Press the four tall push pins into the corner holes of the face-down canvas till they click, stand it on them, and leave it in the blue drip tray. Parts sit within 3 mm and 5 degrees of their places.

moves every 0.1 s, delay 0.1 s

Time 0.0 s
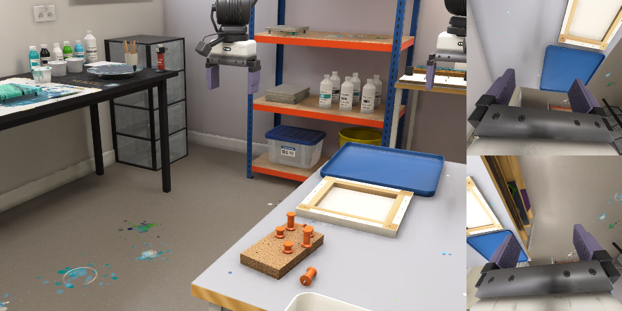C520 R505561528500600500412500548094e507513609 L620553495500600500412500548094e694506530

hold
B500500494
B500500479
B500500461
B500500447
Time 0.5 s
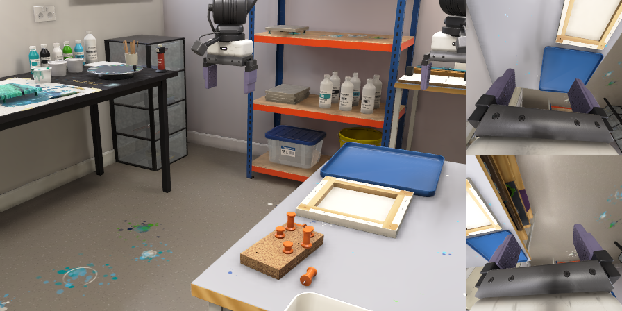C520 R501561531500600500414500551094e507513612 L615553495500600500414500551094e691506528

B500500442
B500500447
B500500461
B500500481
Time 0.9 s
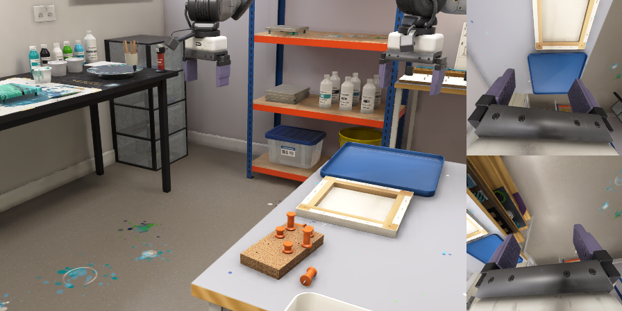C520 R487561550500600500423500564094e505513628 L594553497500600500423500564094e675506518

hold
hold
hold
hold
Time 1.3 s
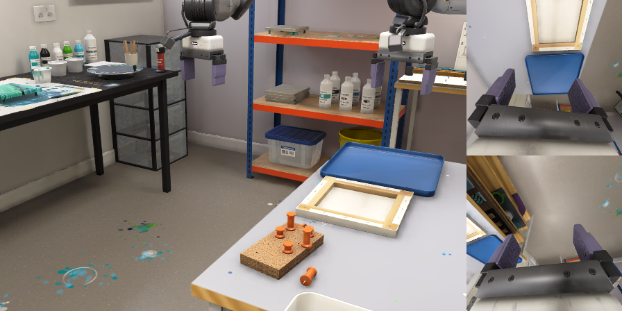C520 R486561552500600500424500565094e505513632 L592553497500600500424500565094e671506516

hold
hold
B502500498
B509502493
B520504484
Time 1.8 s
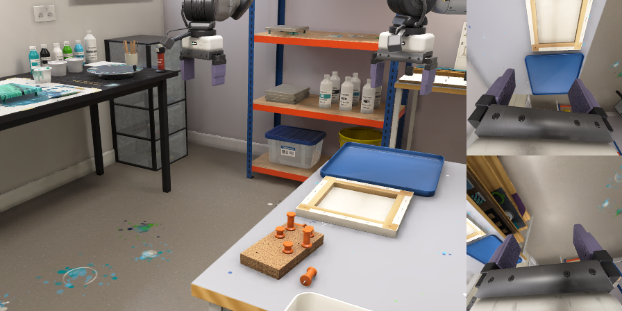C520 R486561553500600500424500565094e505513632 L591553497500600500424500565094e671506516

B532506475
B542509466
B551513459
B558516452
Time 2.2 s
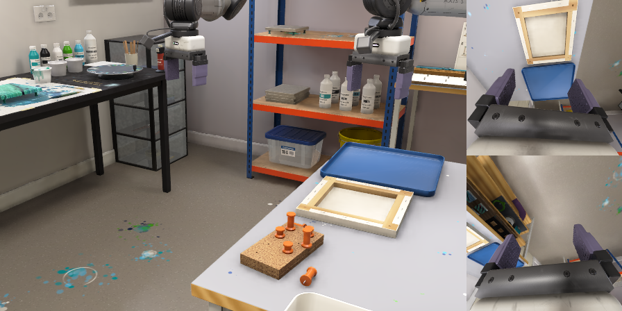C520 R473561551500600500430500571094e500513629 L574554487500600500430500571094e658506502

B563518448
B565521446
B566525445
B564528446
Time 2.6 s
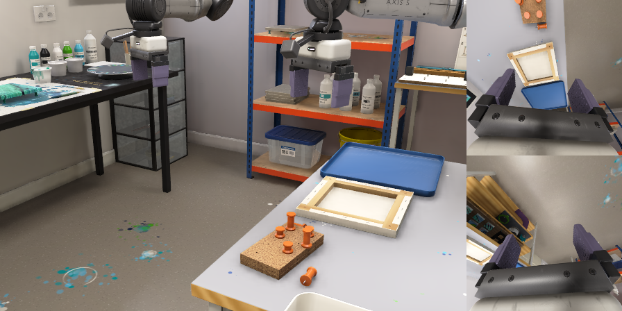C520 R450561548500600500441500581094e489513622 L541553470500600500441500581094e627506474

B560529448
B554528452
B547526457
B538523464
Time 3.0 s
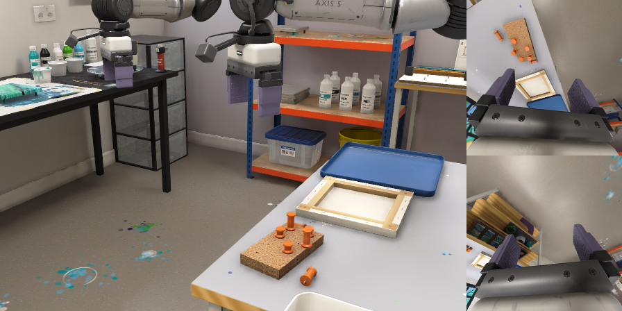C520 R432561545500600500453500588094e480513613 L510553455500600500453500588094e595506447

B529519472
B519513481
B509507491
hold
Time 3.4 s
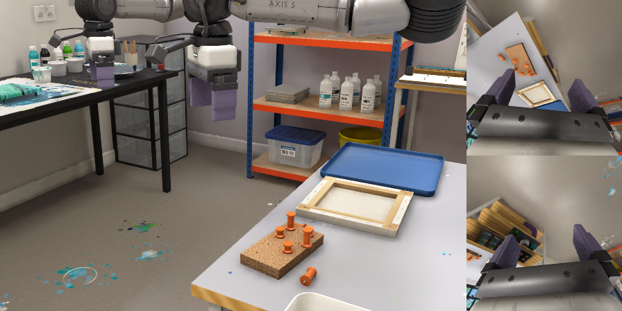C520 R424561545500600500460500592094e476513609 L495553449500600500460500592094e576506433

hold
hold
hold
hold
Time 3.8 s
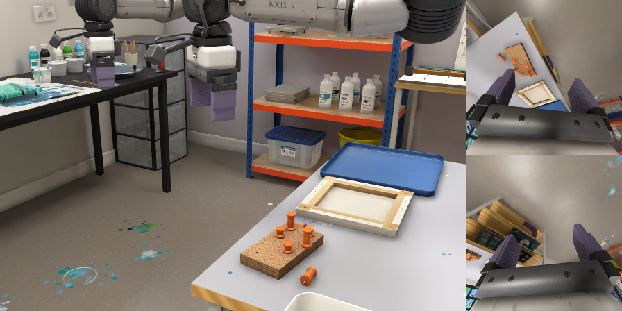C520 R424561545500600500460500591094e476513608 L496553449500600500460500591094e576506432

hold
hold
R507500499500496501500 L501501500
R517499499500491502500 L503502499
R533500499500483503500 L506504498501499499500
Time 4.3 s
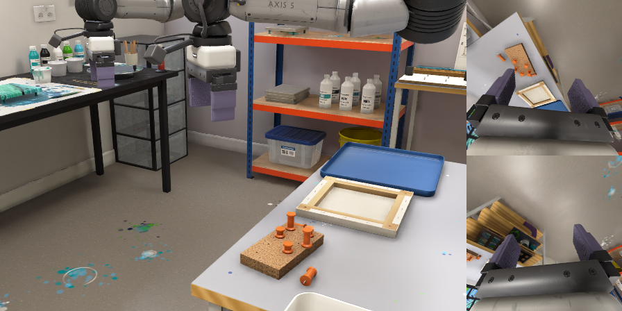C520 R425560545499600500458500591094e476513609 L496553449500600500460500591094e576506432

R545500499499476503500 L508506497501498498500
R555501498500471503500 L511509497501497496500
R559502499500468503500 L515511496502497495500
R561504500501466502500 L518513495503496494500
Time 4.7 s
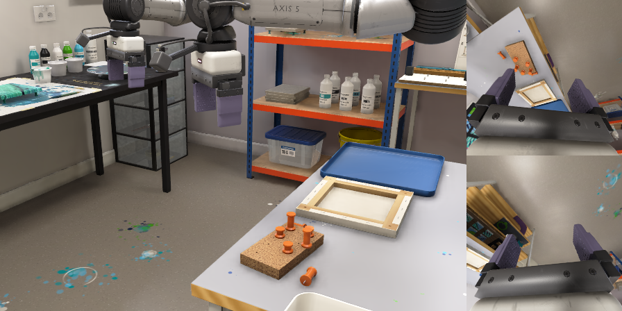C520 R442560545495600499433497574094e482517618 L499556448503600501457500590094e578506432

R562506501501466500500 L520515494504494493500
R561508502500467499500 L522517494505493491500
R560509503499467497500 L524517493506492490500
R559511504498466496500 L525517493506492490500
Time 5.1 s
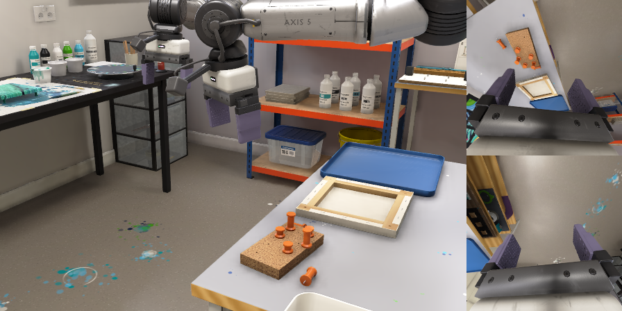C520 R467563545494600497406496535094e487520626 L507562446513599507451500587094e581506432

R559513505497466495500 L524518493506492490500
R558515506496467495500 L522517494506493491500
R557515507495468494500 L521516494506494492500
R556517508494468495500 L519513494504495494500
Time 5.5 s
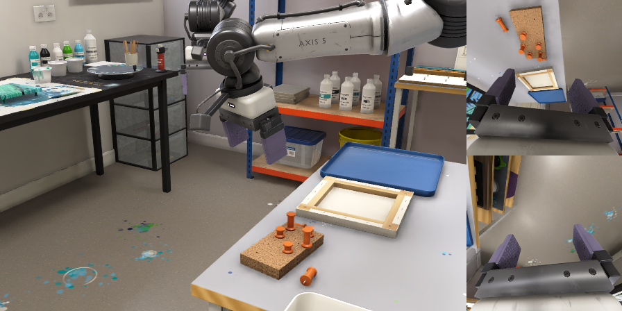C520 R491568547503600492401502488094e491521632 L517569443525595518441500581094e585507432

R554518508493468495500 L516511495503496495500
R551518509492469496500 L512509497502497497500
R545517509491472497500 L509507497502498498500
R533513507492479499500 L506505498501499499500
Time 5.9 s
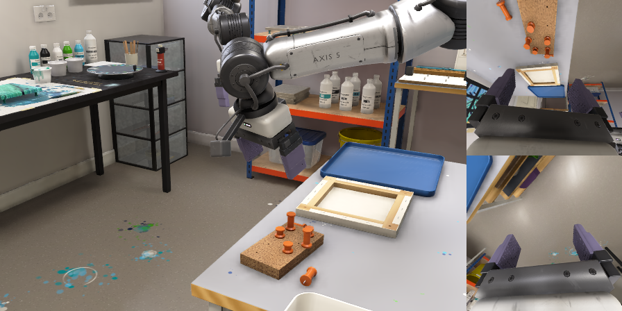C520 R513575550514598486417504445094e495522637 L523574441530592525436500577094e588508433

R521509504495487500500 L504503498501499499500
R510504502498494500500
hold
R500500500 L500500500
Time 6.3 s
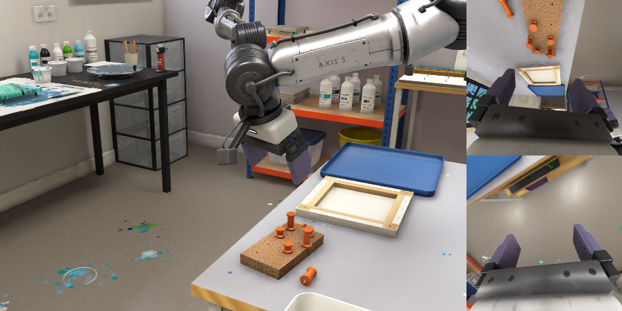C520 R523579552518597482431500428094e498523640 L525575441531591527435500576094e588508433

R499500500500500500500
L501501501500500500460
R500500500 L502502504499500501460
L504505508498499502460
L508514515495497505500
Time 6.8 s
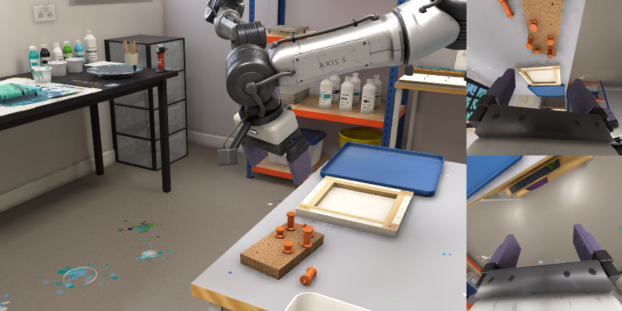C520 R523579552519597482431500428094e498523640 L525576441531591526435500576094e589508433

L512524520493494508460
L514531523492494509460
L512531520492494508460
L507524514494496506465
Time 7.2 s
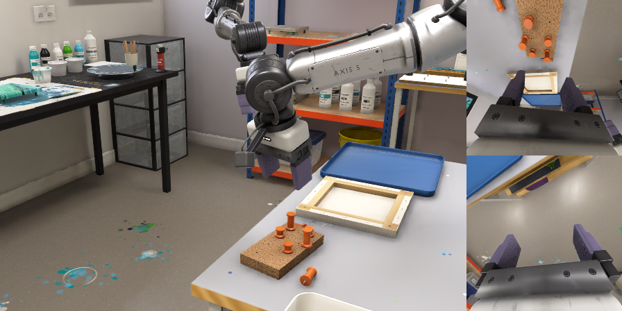C520 R524579553519597482431500428094e498523640 L530584448521596519431500572059e597511436

L504515507
L501507502
L500503500
hold
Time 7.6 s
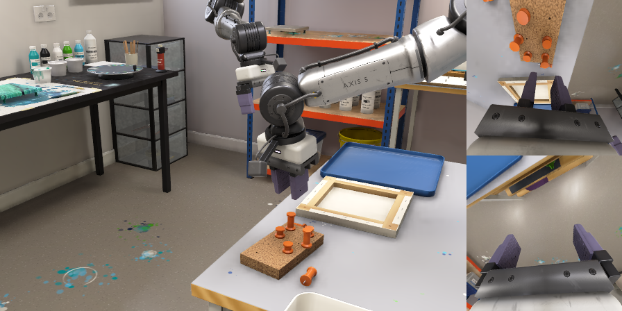C520 R523579553519597482431500428094e498523640 L532591452515598515428500569027e600513439

hold
L500505500
L500511500
L500518500
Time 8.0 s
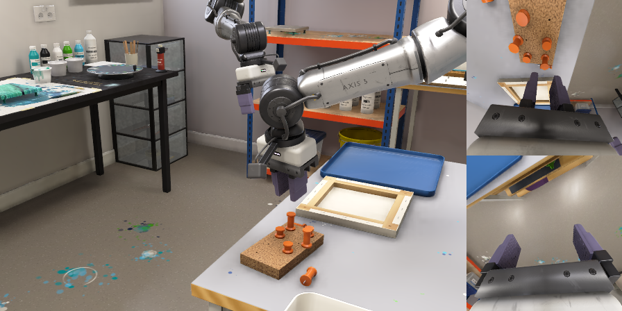C520 R523579552519597482431500428094e498523640 L532592452515598515428500569024e599514439

L499522499
L499522499
L500518500
L501515500
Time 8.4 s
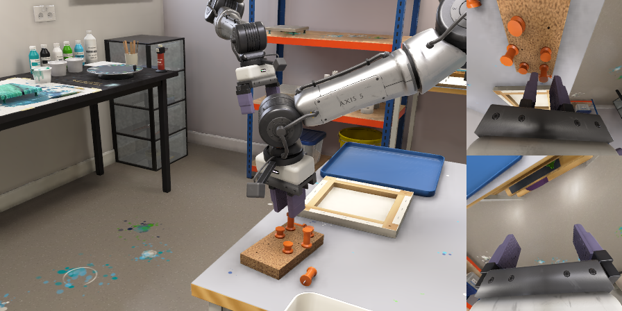C520 R523579553518597482431500428094e498523640 L532600452515598515428500569024e597517442

L501512500
L500507500
hold
hold
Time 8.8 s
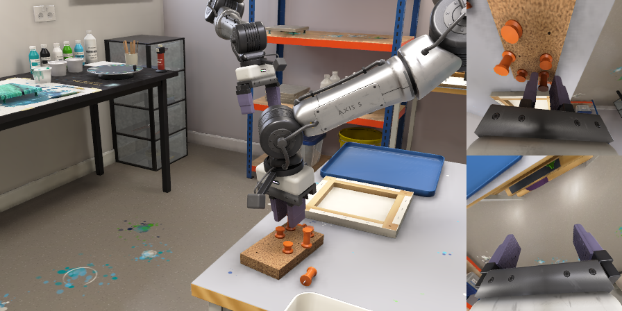C520 R523579553519597482431500428094e498523640 L532606452515598515428500570024e595519444

hold
L500500500500500501476
hold
hold
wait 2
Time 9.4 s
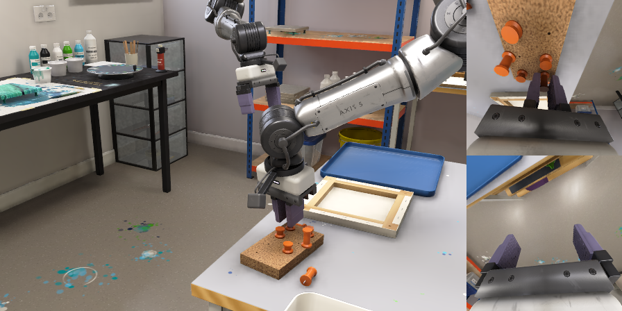C520 R523579553519597482431500428094e498523640 L532606452514598515428500570016e596519444

hold
L500497500
L500491500
L507486501
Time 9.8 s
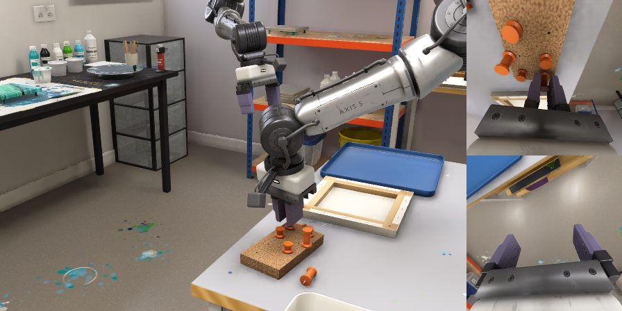C520 R523579553519597482431500428094e498523640 L532605452514598515428500569015e596519444

L521484502
L537485504
L550488506500500499500
L556491507e542474487
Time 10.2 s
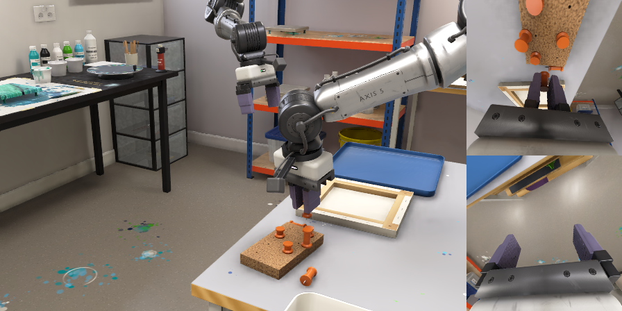C520 R523579553519597482431500428094e498523640 L542598453514598515428500569015e604514441

L558495507e540472488
L556499507e536474491
L552504507e530478495
L541508506
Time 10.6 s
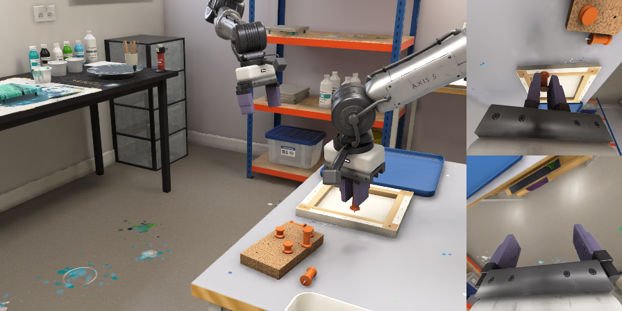C520 R523579552519597482431500428094e498523640 L565597456515598515428500569015e621504436

L525510503
L511509501
hold
hold
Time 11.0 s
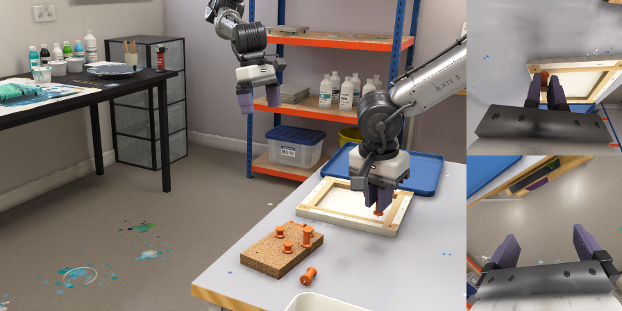C520 R523579553519597482431500428094e498523640 L575600457515598515428500569015e627500436

L500500500
hold
L504501500
L510502499
L514505499
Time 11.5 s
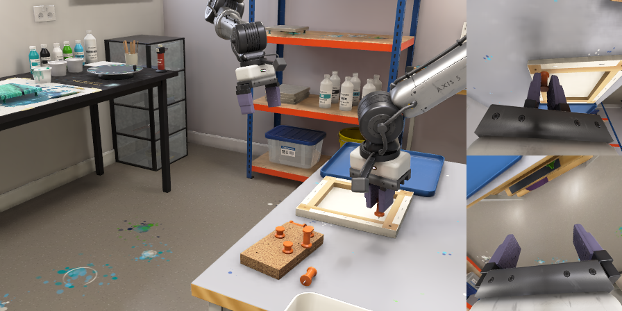C520 R523579553518597482431500428094e498523640 L576601457515598515428500569015e627500436

L514507499
L510508500501500500500
L506508499
L502506499
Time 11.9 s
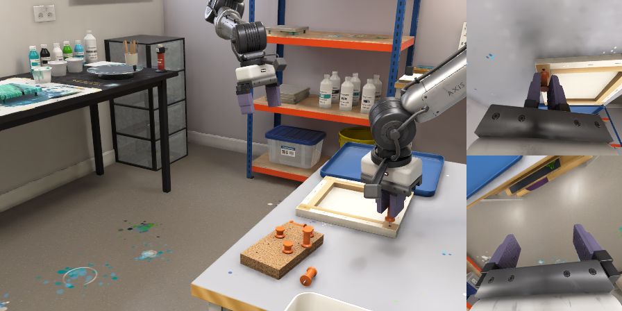C520 R523579553519597482431500428094e498523640 L580603457515598515428500569015e629499437

L499503499
L499502499
L501502500
hold
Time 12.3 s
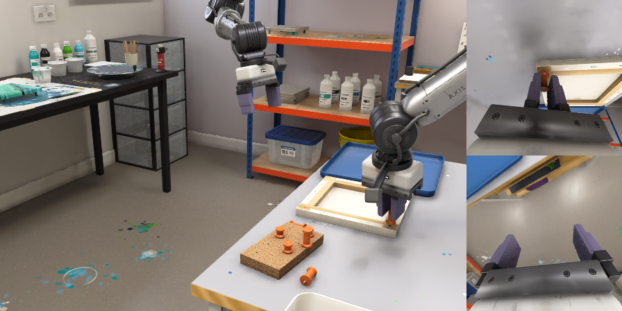C520 R523579553519597482431500428094e498523640 L581604457515598516428500569015e628500437

L501502502
L500502502
L499502502
L499503502
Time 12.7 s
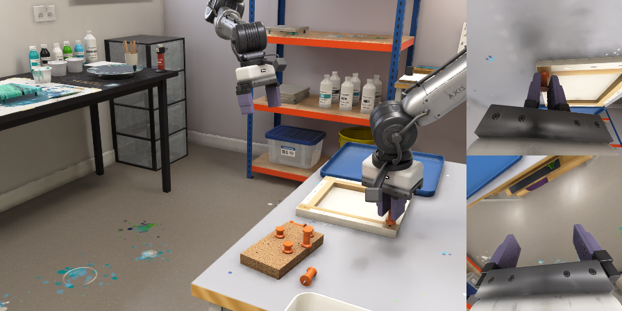C520 R523579552519597482431500428094e498523640 L581604457515598515428500569015e629500437

L500504501
L500506501
L501511501
L501514502
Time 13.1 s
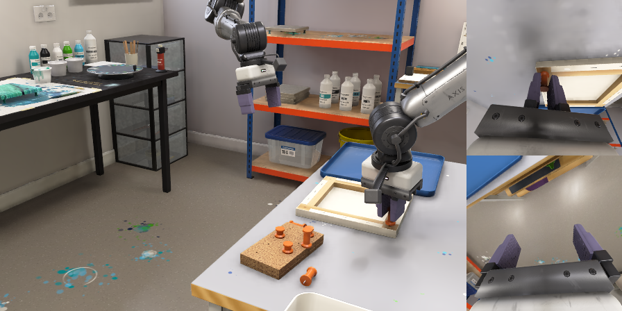C520 R523579552519597482431500428094e498523640 L581605457515598516428500569015e628500438

L502517502
L502517502498500501500
hold
hold
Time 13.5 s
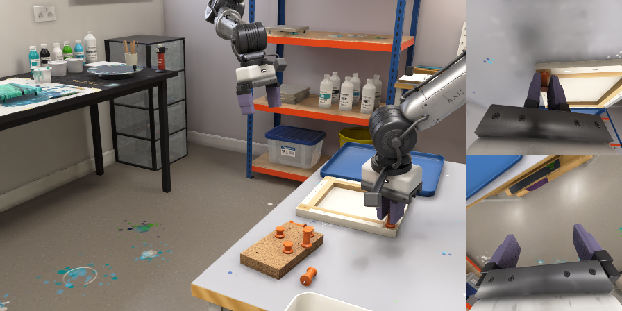C520 R524579552519597482431500428094e498523640 L581606457515598516428500569015e628501438

L501508502499500500500
L501502501499500500511
L500501501
L500500501500500499500
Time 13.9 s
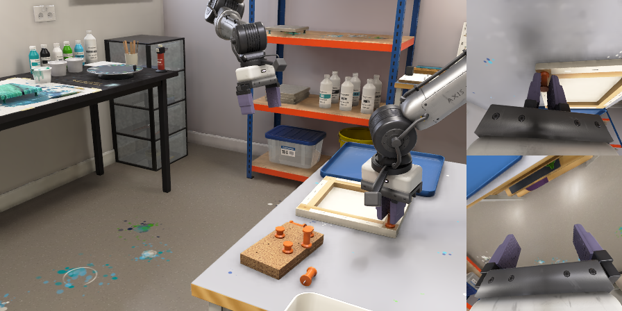C520 R523579552519597482431500428094e498523640 L581606457515598515428500570015e628501438

hold
hold
hold
L500499499
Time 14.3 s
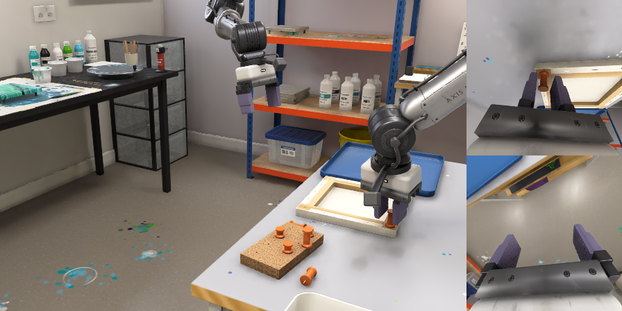C520 R523579553518597482431500428094e498523640 L581606457515598516428500570026e628501438

L498493498
L494484495499499501500
L482476484497497503500
L469473473495495505497
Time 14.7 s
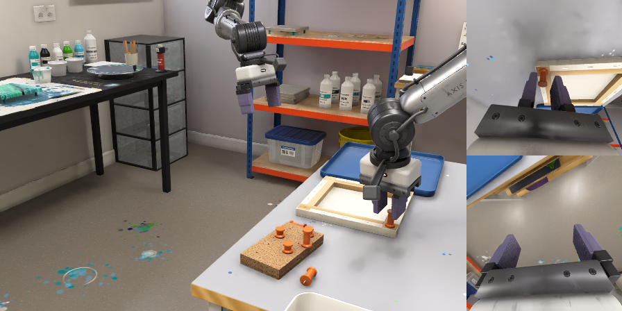C520 R523579553519597482431500428094e498523640 L579602456514598515427500569026e628499437

L456478463492493507500
L449485458489491509500
L447493455487489510500
L447498455486489510500
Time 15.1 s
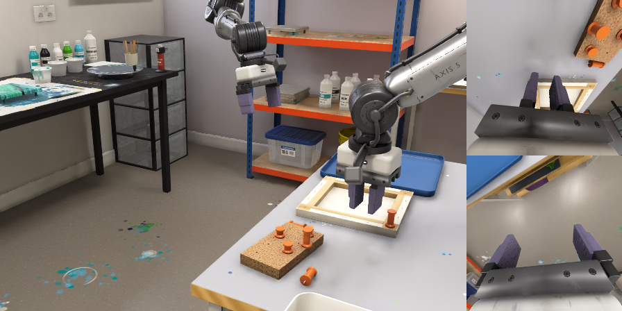C520 R523579553518597482431500428094e498523640 L561594440503600503420500561023e625497433

L449502456486489509500
L453505460487490508500
L466507471491493506500
L479508482494496504500
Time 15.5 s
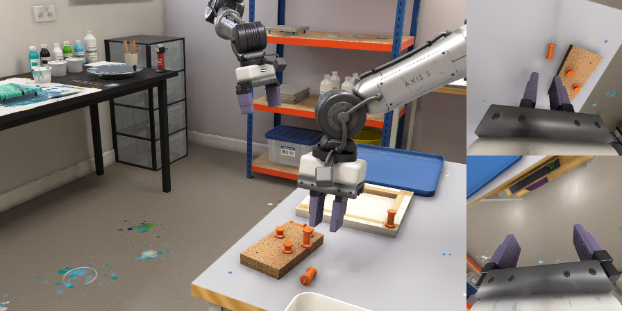C520 R523579553518597482431500428094e498523640 L541595423492599485412500548023e616505436

L491506492
hold
L500500500
hold
L500501499499500500500
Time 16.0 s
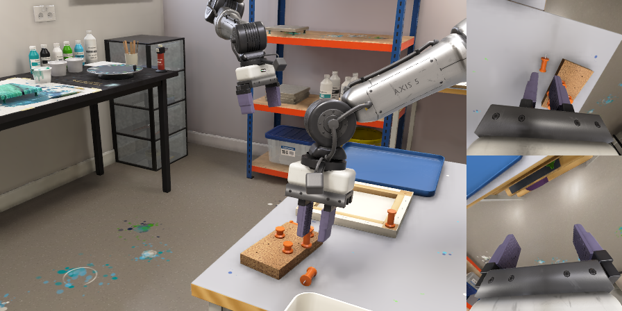C520 R523579553519597482431500428094e498523640 L537596420490598481411500546023e611509437

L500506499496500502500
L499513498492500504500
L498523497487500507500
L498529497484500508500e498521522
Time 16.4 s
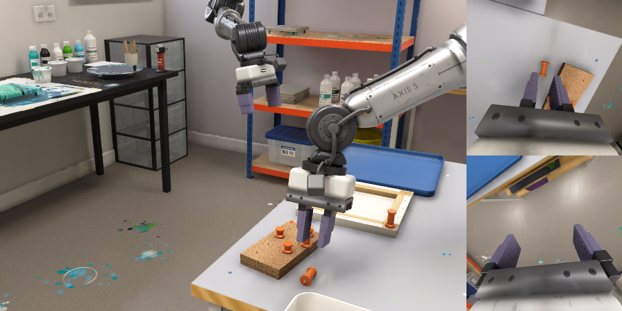C520 R523579552519597482431500428094e498523640 L537600419487596474411500546023e612511439

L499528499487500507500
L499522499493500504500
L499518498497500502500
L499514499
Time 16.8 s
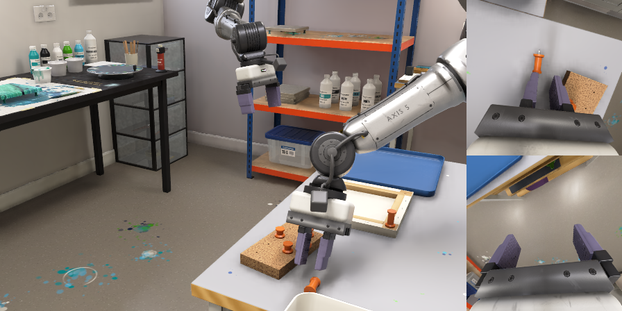C520 R523579553519597482431500428094e498523640 L537610418479589460411500546023e610518447

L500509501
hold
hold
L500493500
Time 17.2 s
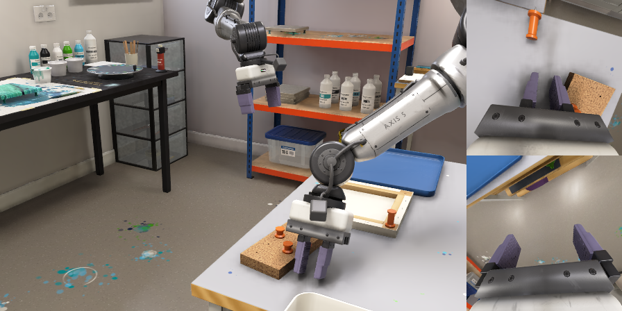C520 R523579553518597482431500428094e498523640 L537613418479589459411500546023e608520449

L500483500501500499500
L501469499504500498500
L501459500508500496500
L501454501512500494500
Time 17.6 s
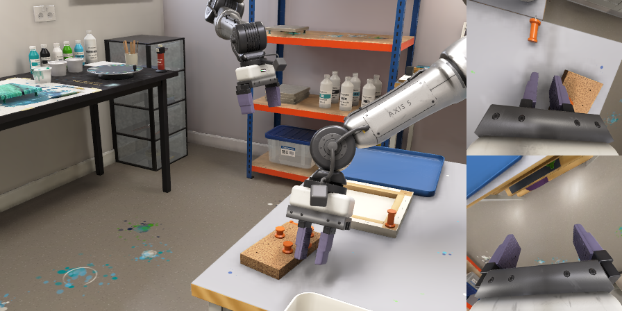C520 R523579553519597482431500428094e498523640 L537607418480590462411500546023e611517446

L501455503514500492500
L501464503512500493500e501473475
L501476502509500495500
L501489501
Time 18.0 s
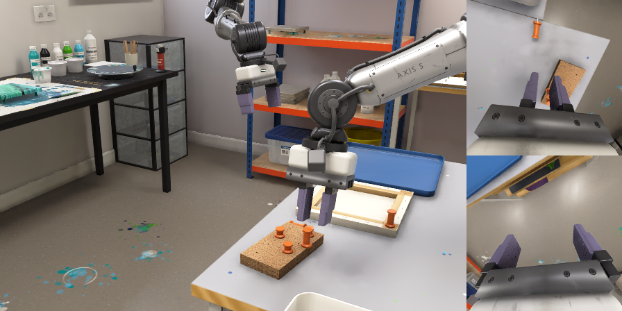C520 R523579552519597482431500428094e498523640 L537588419489597478411500546023e614506435

L500496501502500499500
hold
hold
L500500494
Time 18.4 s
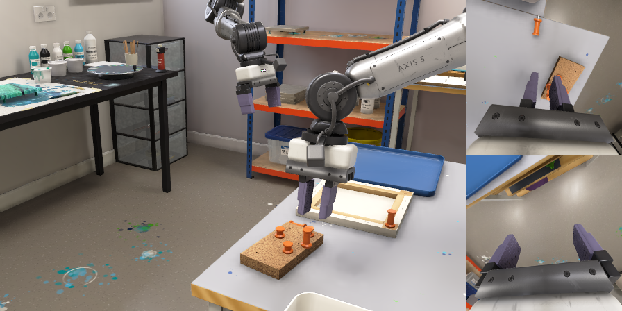C520 R523579553519597482431500428094e498523640 L537586420490598481411500546023e614503433

L499501487
L497505475
L495511465
L495517461
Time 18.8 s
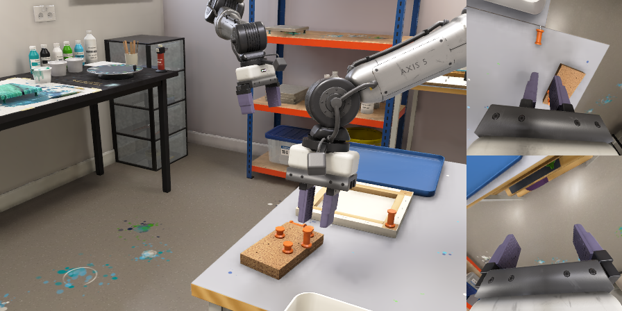C520 R523579553519597482431500428094e498523640 L537587414491598481411500546023e612503432

L495520464500501500500
L497518475
L498513486
L500507494
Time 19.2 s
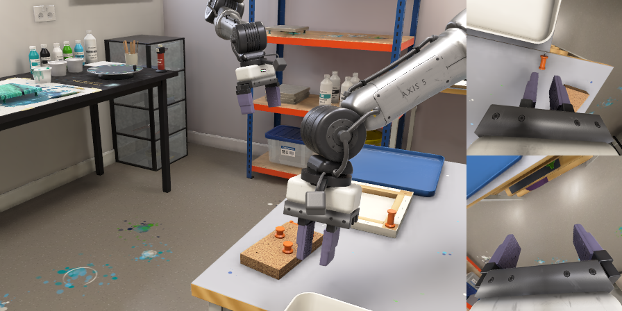C520 R523579552518597482431500428094e498523640 L535595400490598482412500547023e605506433

hold
hold
hold
L499506500496500502500
L499513498492500505500
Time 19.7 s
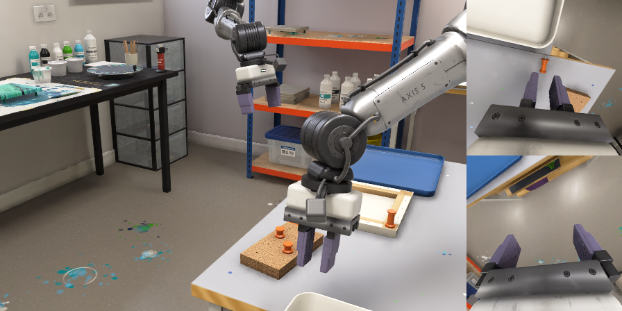C520 R523579553519597482431500428094e498523640 L535596399490598481412500547023e603507433

L499523498487500507500
L499528497484500508500
L498528499487500507500
L499523500492500504500
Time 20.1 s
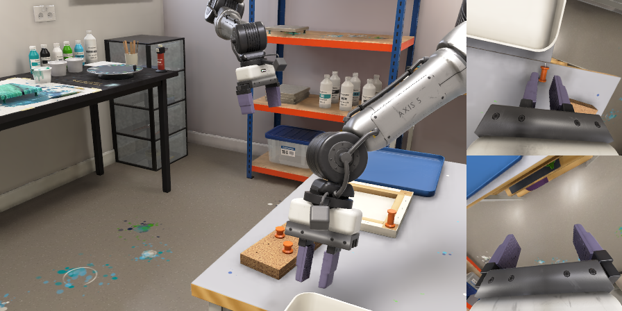C520 R523579552519597482431500428094e498523640 L534604398482592466412500547023e603513439

L500517498
L500514499499500501500
L500509500
hold
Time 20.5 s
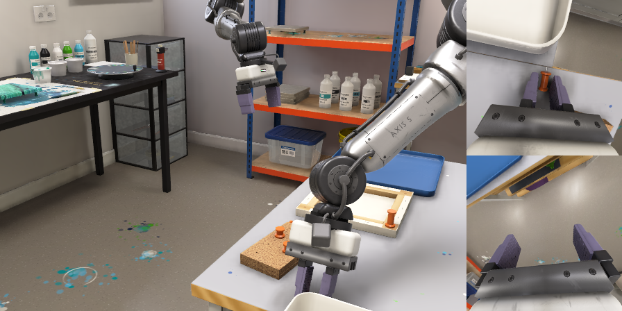C520 R523579552518597482431500428094e498523640 L534612397479589460412500547023e599518444

hold
hold
L500500500500500500477
hold
hold
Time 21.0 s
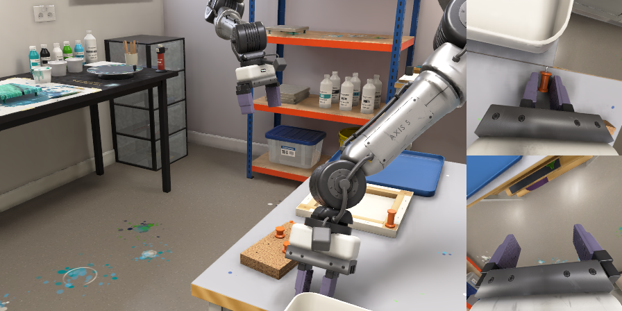C520 R523579553519597482431500428094e498523640 L534613397478589460412500547023e599519445

hold
hold
hold
L500496501
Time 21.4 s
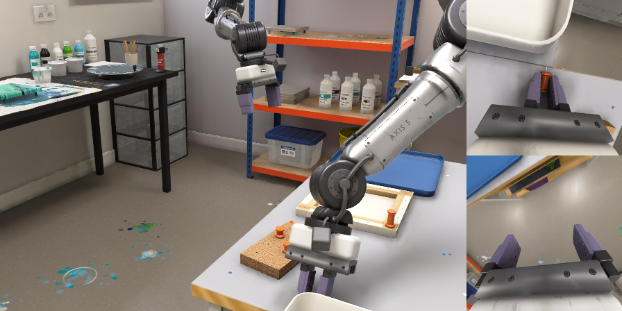C520 R523579553519597482431500428094e498523640 L534613397478589460412500547015e599519445

L501490503
L504482512502499499500
L508475526505497498500
L512475542510493495500e528487493
